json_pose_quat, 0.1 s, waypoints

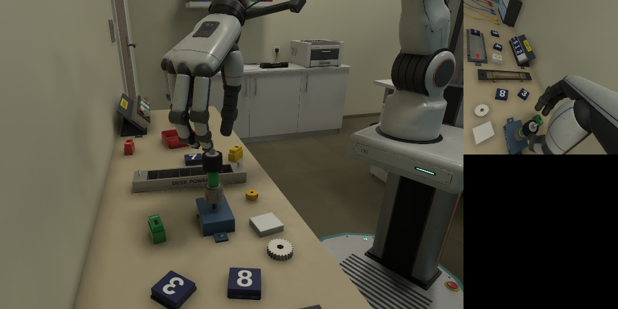R 690 -70 185, 0 0 -100, 95 33 0, 53, tips 22 29 176, 34 103 178, 9 103 178, -14 57 94, -30 56 85. Camera 982 350 366, -57 -72 -40, -78 62 -1
{"arm": {"position": [0.690, -0.070, 0.185], "rotation": [0.001, -0.581, -0.814, -0.002], "gripper": 0.053, "thumb": [0.022, 0.029, 0.176], "index": [0.034, 0.103, 0.178], "middle": [0.009, 0.103, 0.178], "ring": [-0.014, 0.057, 0.094], "little": [-0.030, 0.056, 0.085]}}

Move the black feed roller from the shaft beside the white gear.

{"arm": {"position": [0.691, -0.075, 0.170], "rotation": [0.000, -0.585, -0.811, 0.000], "thumb": [0.022, 0.030, 0.176], "ring": [-0.014, 0.057, 0.093]}}
